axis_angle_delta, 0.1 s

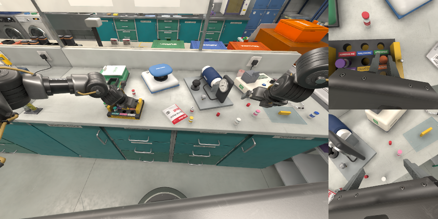R 487 -501 177, 52 -30 -80, -50 -87 0, 110. L 644 137 57, 51 -26 -82, -45 -89 0, 21. Base. Camera 128 -8 578, 65 -6 -76, -10 -100 0

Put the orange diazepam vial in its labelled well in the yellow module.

left position: 0.0 0.0 -0.4; rotation: -0.01 -0.05 -1.00 0.5; gripper: 3.6
base: 0.0 0.0 0.0
